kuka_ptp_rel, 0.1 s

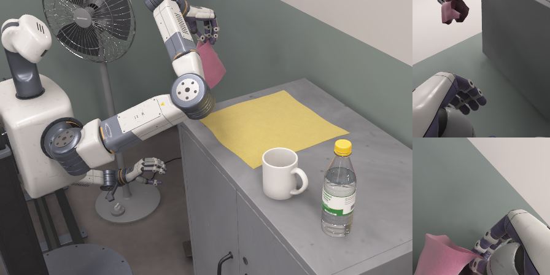R joints 112 29 -65 94 -115 103 -126, 575 -114 1064, 23 -6 -97, 97 1 23, 0, tips 16 37 125, 21 52 126, 5 52 126, -12 47 122, -27 49 110. L joints -8 13 -12 73 -28 56 27, 467 106 466, 76 -56 -33, -16 32 -93, 46, tips 15 -16 124, 21 -77 125, 4 -78 125, -12 -78 122, -27 -80 110. Torso joints 433. Base. Camera -264 -1390 1689, 45 71 -54, 82 -57 -6

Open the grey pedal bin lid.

R: PTP_REL {A1 0.01, A2 -0.28, A3 -0.12, A4 -0.25, A5 -0.09, A6 -0.02, A7 -0.02}
L: PTP_REL {A1 0.10, A2 -0.01, A3 0.03, A4 -0.25, A5 0.06, A6 0.16, A7 0.05}
L: GRIP(45.9)
SET_base({forward 1.1, left 3.0, turn_left -0.34})
